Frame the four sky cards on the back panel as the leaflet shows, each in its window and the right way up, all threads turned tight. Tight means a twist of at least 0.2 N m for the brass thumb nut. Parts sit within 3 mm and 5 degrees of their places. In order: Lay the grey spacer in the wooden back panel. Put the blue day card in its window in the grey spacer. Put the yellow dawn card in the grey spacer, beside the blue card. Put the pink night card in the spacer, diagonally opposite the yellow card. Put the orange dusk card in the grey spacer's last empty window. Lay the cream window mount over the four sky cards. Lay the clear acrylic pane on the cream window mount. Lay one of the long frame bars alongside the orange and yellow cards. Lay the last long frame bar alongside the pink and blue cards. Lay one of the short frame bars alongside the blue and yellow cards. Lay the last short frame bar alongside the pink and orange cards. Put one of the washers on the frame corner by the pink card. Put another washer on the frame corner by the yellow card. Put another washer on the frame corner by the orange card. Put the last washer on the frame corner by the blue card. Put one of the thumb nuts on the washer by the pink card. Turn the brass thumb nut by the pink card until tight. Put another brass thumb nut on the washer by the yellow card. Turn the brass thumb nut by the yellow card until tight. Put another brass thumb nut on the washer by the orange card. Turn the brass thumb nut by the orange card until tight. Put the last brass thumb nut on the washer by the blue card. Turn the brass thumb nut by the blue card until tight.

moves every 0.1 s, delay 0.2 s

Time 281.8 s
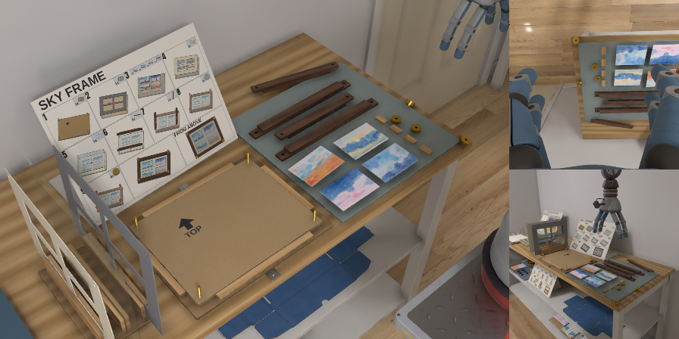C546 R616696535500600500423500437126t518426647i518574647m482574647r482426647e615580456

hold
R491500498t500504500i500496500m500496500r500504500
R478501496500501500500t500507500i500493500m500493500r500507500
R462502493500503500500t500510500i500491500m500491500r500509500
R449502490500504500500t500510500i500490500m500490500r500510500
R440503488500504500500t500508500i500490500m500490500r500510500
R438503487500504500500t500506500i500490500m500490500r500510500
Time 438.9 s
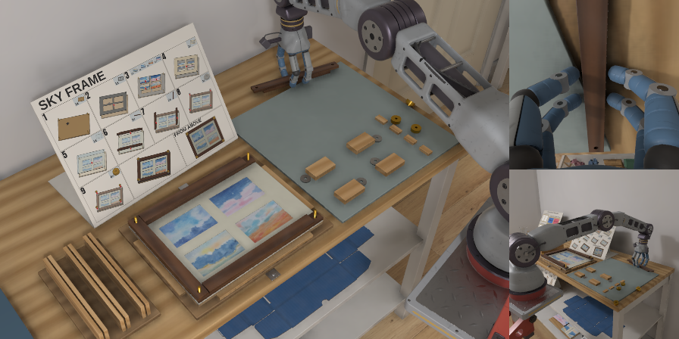C546 R530775602509599489462513592032t519476646i518524646m482524646r482476646e572690531

Rt500505500i500495500m500496500r500505500
Rt500505500i500495500m500496500r500505500
Rt500501500i500499500m500499500r500501500
Rt500512495i500482493m500482493r500518493
Rt500523488i500466482m500467483r500532483
Rt500527485i500461477m500462478r500538478
Rt500526487i500463479m500464480r500536480
Rt499526487i500462478m500463479r500536479
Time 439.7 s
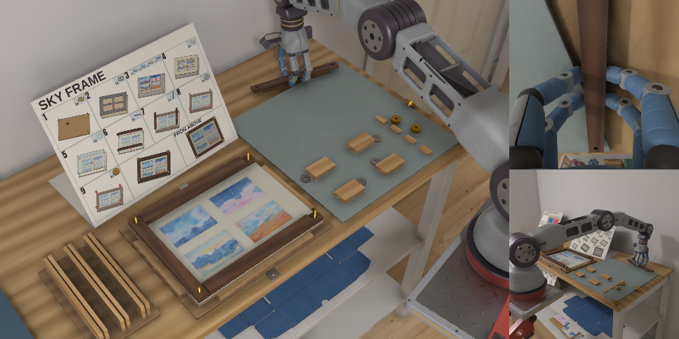C546 R529775602509599489462513592021t519482646i518519646m482519646r482482646e572690531

Rt499526486i500461477m500462478r500537478
hold
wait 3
R501500501
hold
hold
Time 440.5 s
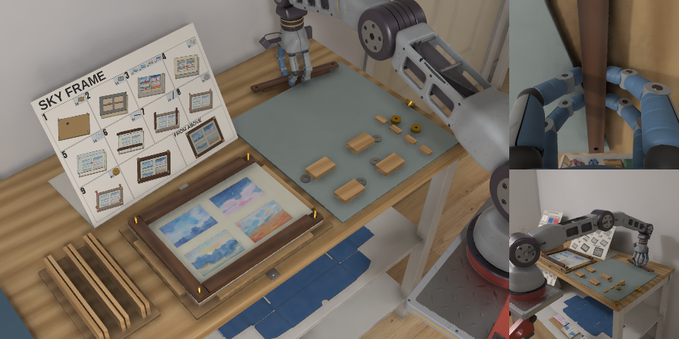C546 R529775602509599489462513592019t518483646i518519646m482519646r482483645e572690531

hold
R500487498505499504500
R500475494509497508500
R499473476508487507500
R497487455504476504500
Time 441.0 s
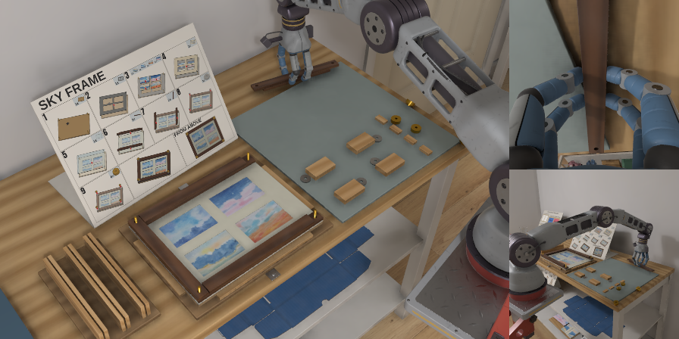C546 R530771602505600494461508592019t518483646i518519646m482519646r482483645e573685530

R496490440502470502500
R497493437500467500500
R496496435499466499500
R496496435499466500500
R496496435499466500500
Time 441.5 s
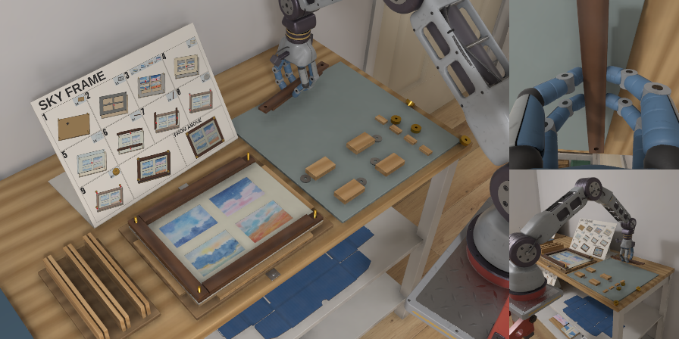C546 R528765579500600501426499568019t518483646i518519646m482519646r482483645e575651514

R495495436499466500500
R495495436500466500500
R496495436500466500500
R496496436499466499500
R495496437499466499500
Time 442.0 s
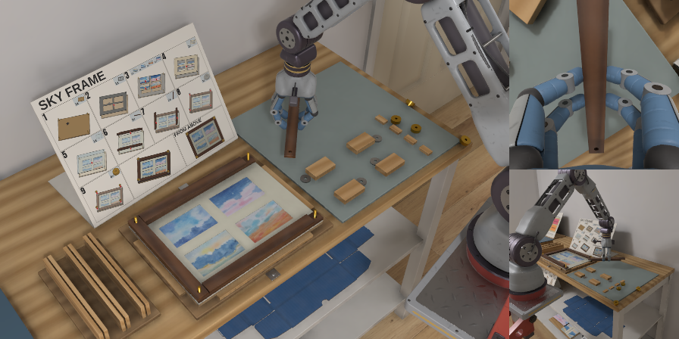C546 R525762541499600501400499504019t518483646i518519646m482519646r482483645e574634495

R495496438499467500500
R496496441499469500500
R497497453499475499500
R498497467500483500500
R499499483499491500500t501527486i499460476m499461478r499537478
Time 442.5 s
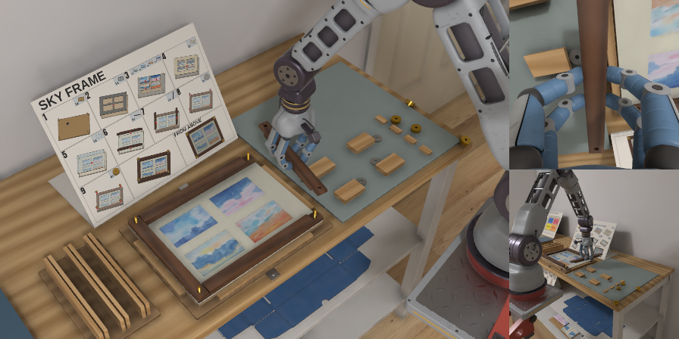C546 R523761511500600500413500450019t518483646i518519646m482519646r482483645e573625477

hold
hold
hold
R493504496501500501500
R487509491503500502500
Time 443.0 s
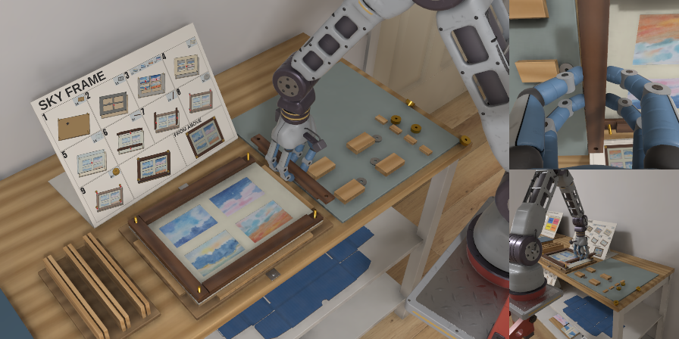C546 R522760502500600500423500437019t519484646i518519646m482518646r482483645e573623473

R485511489503499502500
R488510491502499502500t499526487i499461477m499462479r499537479
R493509495
R498507499501500501500
R500504500
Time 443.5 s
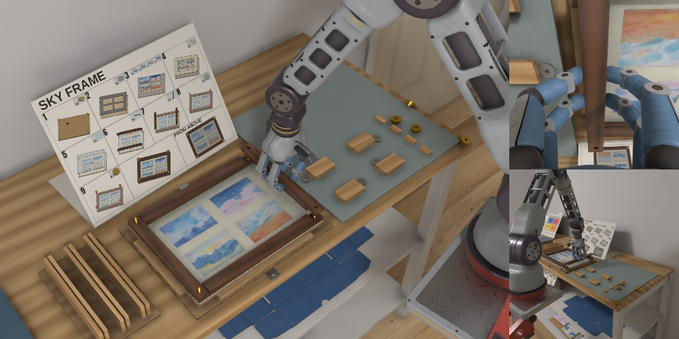C546 R517765498497600503423500436019t519483646i518519646m482518646r482483645e568625471

hold
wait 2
R500501501
R500502501
R500504501
R500505501
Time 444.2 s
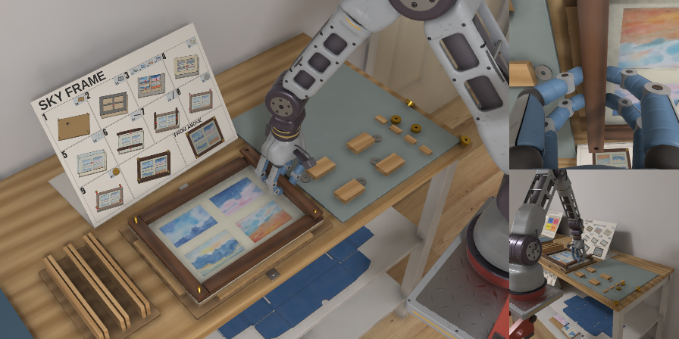C546 R516766498497600504423500436019t519483646i518519646m482518646r482483645e567626471

R500506501
R500505500
R500504500
R500504500
R500505501
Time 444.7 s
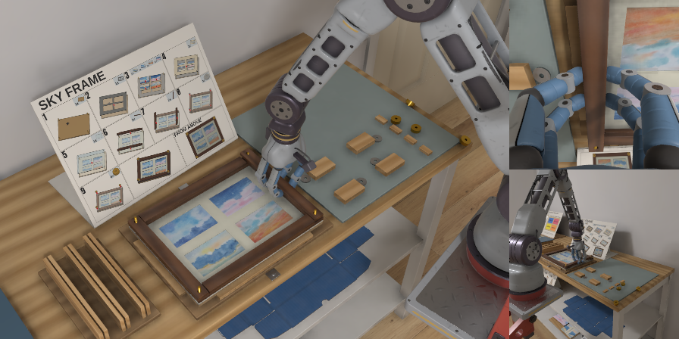C546 R517769498497600504423500436019t519483646i518519646m482518646r482483646e566628472

R500505500
R500504500
R500500500
hold
hold
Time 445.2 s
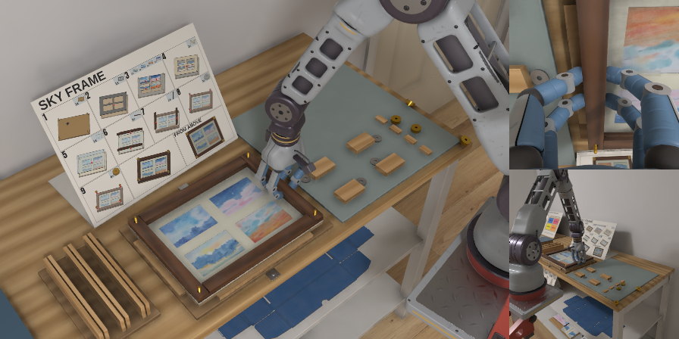C546 R517770498497600503423500436019t519483646i518518645m482518646r482483646e565629473

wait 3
R500499500t500527486i499461478m499462478r499537478
R500498501
hold
R499500501
R499500501
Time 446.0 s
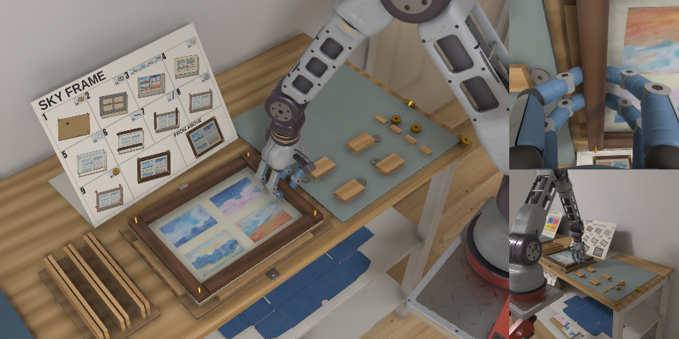C546 R517770498497600504423500436019t519483646i518518645m482518646r482483646e565628473

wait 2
R499501501
R499502501
R499503501
R499504501
hold
R500500500
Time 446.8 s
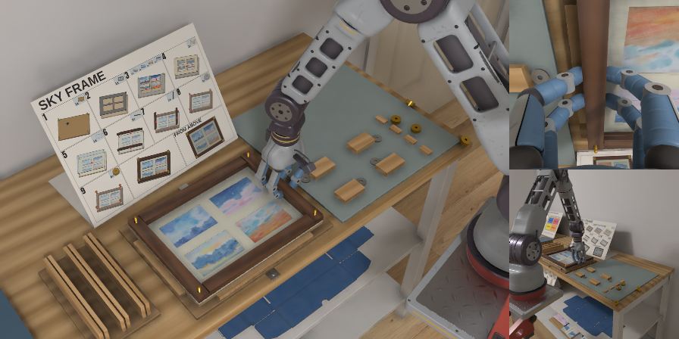C546 R517770498497600503423500436019t519483646i518518645m482518646r482483646e565628473

hold
hold
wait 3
R499499501
R499498502
hold
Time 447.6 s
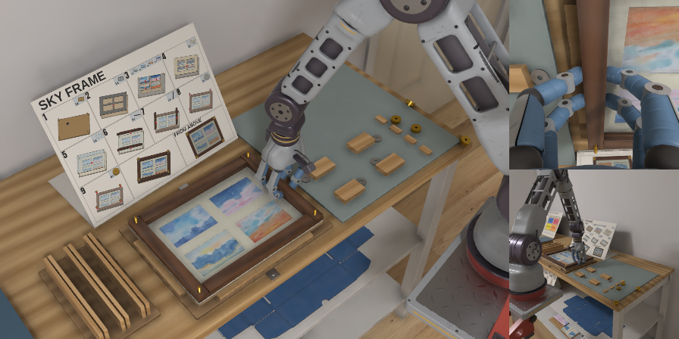C546 R517770498497600503423500436019t519483646i518518645m482518646r482483646e565628473

R499500502
hold
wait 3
R499502501
R499503501
R499504501
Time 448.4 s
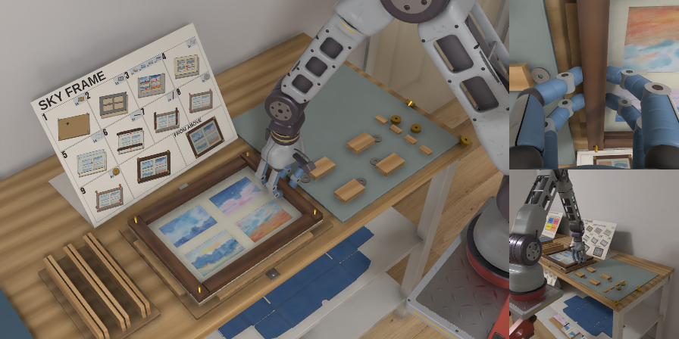C546 R517770499497600503423500436019t519483646i518518646m482518646r482483646e565628473

Ri499461478m499462477r499538477
R500500500500500500500
R500500501
R500500501501500501500
hold
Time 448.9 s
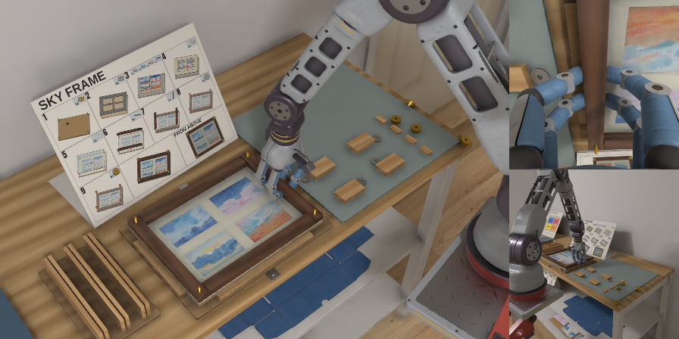C546 R516770499498600503423500436019t519483646i518518645m482518646r482483646e565629473

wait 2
R499499501
R499498501
R499499502
hold
R499500502
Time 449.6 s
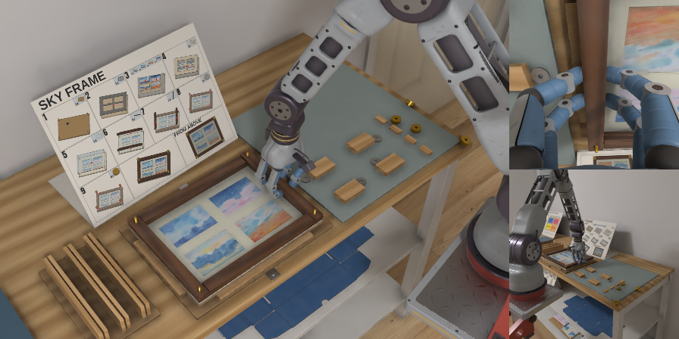C546 R516770499497600503423500436019t519483646i518518646m482518646r482483646e565628473

hold
hold
Rt500526486i499462478m499461477r499538477
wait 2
R499502501t500527486i499461478m499461477r499538477
R499503501i499460477m499461476r499539476
R499504501
R500500500500500500500
R499500501i499461478m499461476r499539476
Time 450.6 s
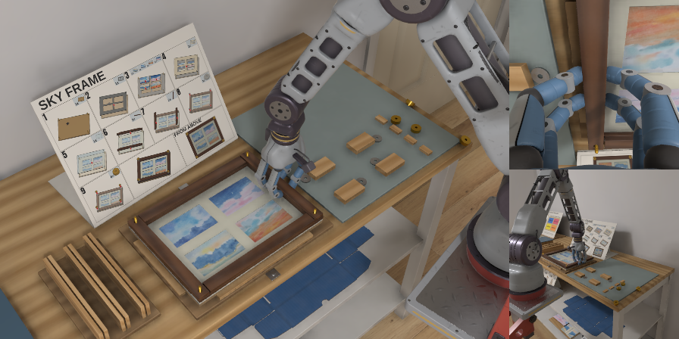C546 R516770499497600503423500436019t519483646i518518645m482518646r482483646e565629473

R499500501501500501500
hold
hold
hold
R499494501501501501500
